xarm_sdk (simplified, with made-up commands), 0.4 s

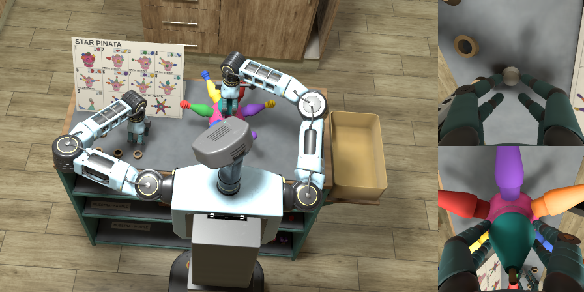R 489 11 1043, 0 2 -100, -100 -6 0, 64, tips 19 -38 131, 19 42 131, -19 42 131, -19 -39 131. L 404 338 909, 0 0 -100, 98 -18 0, 28, tips 19 23 131, 19 -21 131, -19 -21 131, -19 21 131. Base. Camera -635 45 2566, 53 -1 -85, 5 -100 4
right.set_servo_cartesian([488.6, 11.2, 1042.7, -179.9, 1.2, -86.3])
right.set_gripper_position(484)
right.move_thumb(18.7, -38.2, 130.7)
right.move_index(18.6, 41.7, 131.0)
right.move_middle(-18.6, 41.7, 130.9)
right.move_ring(-18.6, -39.0, 131.0)
left.set_servo_cartesian([404.0, 337.5, 908.7, -179.9, -0.1, 79.7])
left.set_gripper_position(212)
left.move_thumb(18.5, 23.3, 130.8)
left.move_index(18.6, -20.8, 130.8)
left.move_middle(-18.6, -20.5, 130.9)
left.move_ring(-18.6, 20.6, 131.0)
base.move(0.0, 0.0, 0.0)

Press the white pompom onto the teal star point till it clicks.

right.set_servo_cartesian([489.2, 10.7, 1068.9, -179.9, 1.2, -86.3])
right.set_gripper_position(634)
right.move_thumb(18.7, -49.2, 130.8)
right.move_index(18.6, 48.9, 131.1)
right.move_middle(-18.6, 48.9, 131.0)
right.move_ring(-18.6, -49.2, 131.1)
left.set_servo_cartesian([404.0, 337.5, 908.8, -179.9, -0.1, 79.7])
left.set_gripper_position(59)
left.move_thumb(18.5, 15.8, 129.0)
left.move_index(18.6, -9.9, 128.1)
left.move_middle(-18.6, -9.6, 127.9)
left.move_ring(-18.6, 9.7, 128.0)
base.move(0.0, -0.1, 0.0)
